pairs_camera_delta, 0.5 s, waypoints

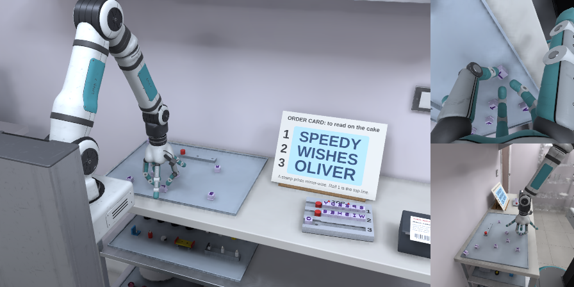R -187 129 1562, 2 89 45, -94 -14 32, 31, tips 0 -24 146, 111 -36 130, 14 19 146, -14 19 146, -110 -35 132. Base. Camera 860, -2 -89 -45

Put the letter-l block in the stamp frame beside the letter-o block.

position x=+2 y=+21 z=+9 rotation rx=-0.4 ry=+0.3 rz=+0.5 grip=-2 thumb thumb_x=+0 thumb_y=+1 thumb_z=+0 index index_x=+2 index_y=+0 index_z=-2 middle middle_x=+0 middle_y=-1 middle_z=+0 ring ring_x=+1 ring_y=-2 ring_z=-1 little little_x=-3 little_y=-1 little_z=-3 | base forward=+0 left=+0 turn_left=+0.0
